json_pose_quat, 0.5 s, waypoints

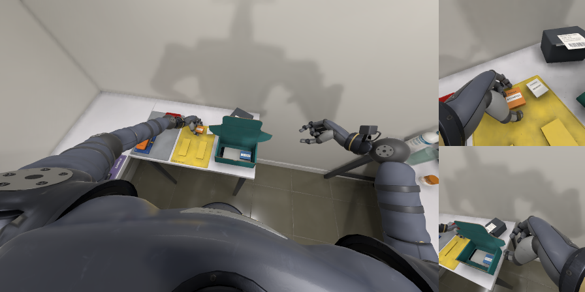R 472 -239 289, -2 71 -71, 100 3 0, 18, tips 15 24 124, 16 70 125, 6 44 75, -10 40 66, -22 39 60. L 586 242 16, -3 -46 -89, -100 6 0, 42, tips 15 -8 124, 15 -86 125, 6 -44 74, -10 -40 66, -22 -40 59. Base. Head 12 62. Camera 113 13 768, 45 10 -89, 21 -98 0
{"right": {"position": [0.472, -0.239, 0.289], "rotation": [0.274, -0.642, -0.664, -0.268], "gripper": 0.018, "thumb": [0.015, 0.024, 0.124], "index": [0.016, 0.070, 0.125], "middle": [0.006, 0.044, 0.075], "ring": [-0.010, 0.040, 0.066], "little": [-0.022, 0.039, 0.060]}, "left": {"position": [0.586, 0.242, 0.016], "rotation": [0.172, 0.665, -0.709, 0.160], "gripper": 0.042, "thumb": [0.015, -0.008, 0.124], "index": [0.015, -0.086, 0.125], "middle": [0.006, -0.044, 0.074], "ring": [-0.010, -0.040, 0.066], "little": [-0.022, -0.040, 0.059]}, "base": [0.000, 0.000, 0.000], "head": [0.214, 1.089]}

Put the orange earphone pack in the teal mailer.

{"right": {"gripper": 0.017, "middle": [0.006, 0.044, 0.074], "ring": [-0.010, 0.040, 0.065], "little": [-0.021, 0.039, 0.060]}, "left": {"position": [0.586, 0.243, 0.016], "rotation": [0.171, 0.666, -0.709, 0.160], "gripper": 0.022, "thumb": [0.015, -0.021, 0.124], "index": [0.015, -0.072, 0.125], "little": [-0.021, -0.040, 0.059]}}
